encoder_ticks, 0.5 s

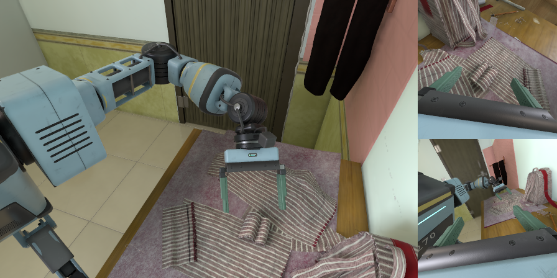R joints 83 25 -28 102 -56 77 -42, 467 -39 230, -34 94 -7, 94 33 -11, 110. L joints -47 71 78 114 -60 52 -52, 423 471 71, 52 -50 -69, -70 -71 0, 110. Torso joints 269. Camera 581 179 533, -53 54 -65, 73 68 -3
2992,2330,1729,3205,1409,2922,1574,110,1509,2857,2935,3348,1369,2645,1457,110,269

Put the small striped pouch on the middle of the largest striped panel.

2988,2330,1729,3203,1409,2923,1570,110,1552,2895,2799,3328,1352,2561,1425,110,271
